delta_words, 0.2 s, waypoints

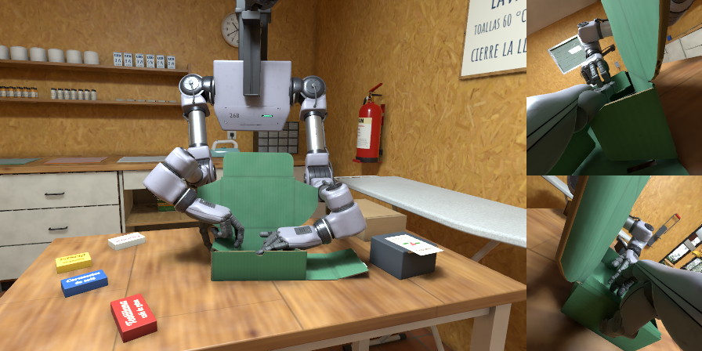R -97 322 789, 23 97 1, 97 -23 4, 51, tips 15 13 125, 23 79 125, 5 79 125, -11 40 66, -27 38 60. L 35 370 795, -48 87 8, 87 46 18, 0, tips 55 -100 81, 23 -78 125, 5 -66 126, -13 -68 121, -44 -122 86. Base. Camera 380, 0 17 98, 100 -2 0

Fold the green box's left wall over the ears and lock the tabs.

R left 1 down 4 away 2 tipleft 4 close 2t501501500i500500500m500500500r500500500l500500500 L left 1 down 9 away 6 tipaway 1t500500500i500500500m500500501r500500500l500500500 B500500500
